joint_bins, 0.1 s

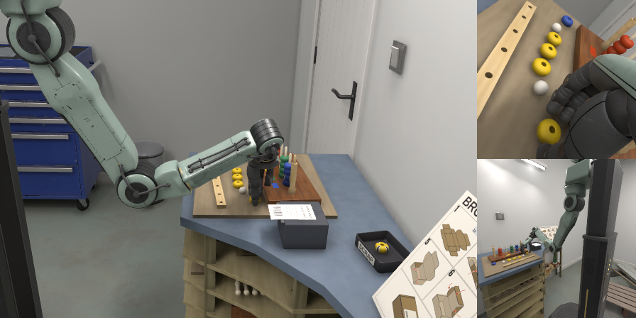R joints 1 22 97 39 -108 -66, 585 116 858, 0 0 -100, 16 99 0, 40, tips 20 27 148, 31 86 150, 8 86 149, -13 48 80. Torso joints 607. Base. Camera 391 -1043 1474, 11 91 -39, 99 -10 4

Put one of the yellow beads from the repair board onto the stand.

128 128 128 128 128 128 89 128 128 128 128 128 128 128 128 128 128 128 128 128 128 128 128
